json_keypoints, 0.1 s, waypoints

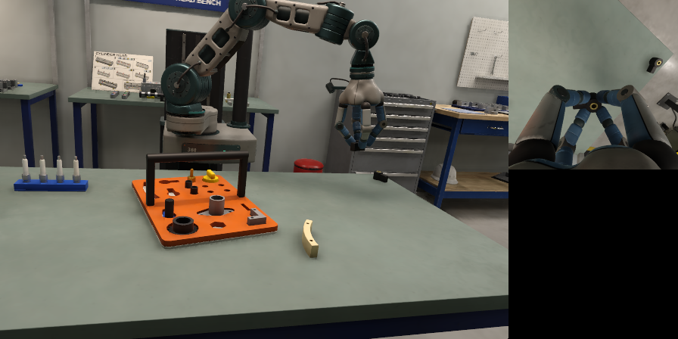R 422 408 157, 2 15 -99, 22 96 15, 22, tips 0 -20 157, 21 0 157, 0 20 157, -20 0 157. Base. Camera 1326 -75 347, -93 21 -29, 19 98 9
{"arm": {"points": [418.9, 390.1, 275.7, 417.0, 387.7, 154.0, 426.1, 427.7, 160.1], "thumb": [0.0, -20.2, 156.7], "index": [20.7, 0.0, 156.8], "middle": [0.0, 20.3, 156.8], "ring": [-19.6, 0.0, 157.4]}, "base": [0.0, 0.0, 0.000]}

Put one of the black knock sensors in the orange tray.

{"arm": {"points": [421.4, 355.7, 276.3, 419.5, 359.2, 155.6, 428.9, 384.1, 159.2], "thumb": [0.0, -6.8, 150.0], "index": [-1.0, 0.0, 144.8], "middle": [0.0, -1.3, 144.8], "ring": [3.2, 0.0, 144.4]}}
